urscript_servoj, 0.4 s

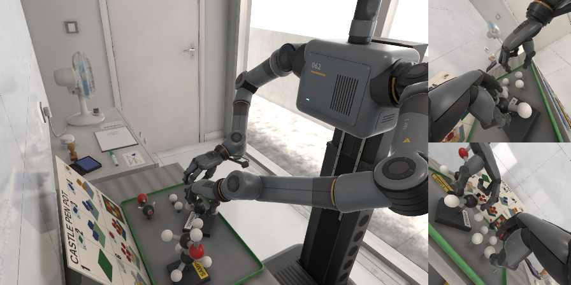R joints 2 62 -57 111 -51 -46 99, 486 -210 874, 52 -10 -85, 85 19 50, 40, tips 17 18 123, 26 75 125, 6 75 125, -13 40 67. L joints 58 41 -91 97 32 -14 33, 528 -79 888, 14 -24 -96, -35 90 -27, 53, tips 17 -12 123, 27 -81 124, 6 -81 125, -13 -40 67. Torso joints 743. Base. Camera 839 536 1481, -44 -76 -47, -87 49 2
servoj([0.0351, 1.0797, -0.9931, 1.9430, -0.8885, -0.8031, 1.7351]) # right
rq_move(148) # right
set_thumb([0.017, 0.018, 0.123]) # right
set_index([0.026, 0.075, 0.125]) # right
set_middle([0.006, 0.075, 0.125]) # right
set_ring([-0.013, 0.040, 0.067]) # right
servoj([1.0071, 0.7153, -1.5820, 1.6963, 0.5621, -0.2361, 0.5706]) # left
rq_move(115) # left
set_thumb([0.017, -0.012, 0.123]) # left
set_index([0.027, -0.081, 0.124]) # left
set_middle([0.006, -0.081, 0.125]) # left
set_ring([-0.013, -0.040, 0.067]) # left
set_torso([0.743])
set_base([0.000, 0.000, 0.0000])

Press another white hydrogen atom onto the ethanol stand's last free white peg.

servoj([0.0449, 1.0433, -0.9951, 1.8694, -0.9302, -0.7762, 1.7678]) # right
rq_move(147) # right
set_ring([-0.013, 0.040, 0.066]) # right
rq_move(116) # left
set_thumb([0.016, -0.012, 0.123]) # left
set_index([0.026, -0.081, 0.124]) # left
set_ring([-0.013, -0.040, 0.066]) # left
set_base([0.000, 0.000, -0.0002])
